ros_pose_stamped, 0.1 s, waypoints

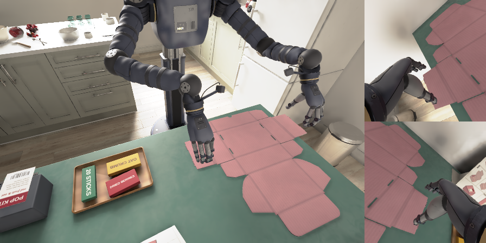R 683 -161 926, -9 4 -100, 100 -2 -9, 93, tips 15 -7 124, 21 101 126, 4 101 125, -12 102 122, -28 100 105. L 689 279 933, -10 -3 -99, -100 3 9, 92, tips 15 8 124, 21 -97 127, 4 -101 126, -12 -102 122, -28 -101 104. Base. Camera 1011 -369 1419, -67 26 -70, 37 93 0
right_pose: {position: {x: 0.6827, y: -0.1615, z: 0.9262}, orientation: {x: -0.715, y: -0.698, z: 0.018, w: 0.043}}
right_gripper: {position: 0.0931}
right_thumb: {thumb_x: 0.0149, thumb_y: -0.0072, thumb_z: 0.1244}
right_index: {index_x: 0.0210, index_y: 0.1006, index_z: 0.1259}
right_middle: {middle_x: 0.0040, middle_y: 0.1012, middle_z: 0.1254}
right_ring: {ring_x: -0.0124, ring_y: 0.1016, ring_z: 0.1217}
right_little: {little_x: -0.0279, little_y: 0.0995, little_z: 0.1049}
left_pose: {position: {x: 0.6889, y: 0.2791, z: 0.9329}, orientation: {x: 0.697, y: -0.715, z: -0.022, w: 0.045}}
left_gripper: {position: 0.0916}
left_thumb: {thumb_x: 0.0148, thumb_y: 0.0079, thumb_z: 0.1243}
left_index: {index_x: 0.0208, index_y: -0.0966, index_z: 0.1269}
left_middle: {middle_x: 0.0041, middle_y: -0.1009, middle_z: 0.1257}
left_ring: {ring_x: -0.0124, ring_y: -0.1018, ring_z: 0.1216}
left_little: {little_x: -0.0281, little_y: -0.1008, little_z: 0.1042}
base: {forward: 0.0000, left: 0.0000, turn_left: 0.000}

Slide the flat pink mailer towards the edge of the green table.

right_pose: {position: {x: 0.6813, y: -0.1618, z: 0.9288}, orientation: {x: -0.715, y: -0.697, z: 0.017, w: 0.042}}
right_thumb: {thumb_x: 0.0149, thumb_y: -0.0076, thumb_z: 0.1249}
right_index: {index_x: 0.0210, index_y: 0.1008, index_z: 0.1260}
right_ring: {ring_x: -0.0125, ring_y: 0.1015, ring_z: 0.1217}
right_little: {little_x: -0.0281, little_y: 0.1014, little_z: 0.1042}
left_pose: {position: {x: 0.6931, y: 0.2777, z: 0.9289}, orientation: {x: 0.699, y: -0.714, z: -0.015, w: 0.038}}
left_gripper: {position: 0.0924}
left_thumb: {thumb_x: 0.0149, thumb_y: 0.0080, thumb_z: 0.1245}
left_index: {index_x: 0.0210, index_y: -0.1008, index_z: 0.1260}
left_middle: {middle_x: 0.0041, middle_y: -0.1010, middle_z: 0.1256}
left_ring: {ring_x: -0.0125, ring_y: -0.1019, ring_z: 0.1215}
left_little: {little_x: -0.0281, little_y: -0.1014, little_z: 0.1042}
base: {forward: -0.0001, left: 0.0000, turn_left: 0.001}
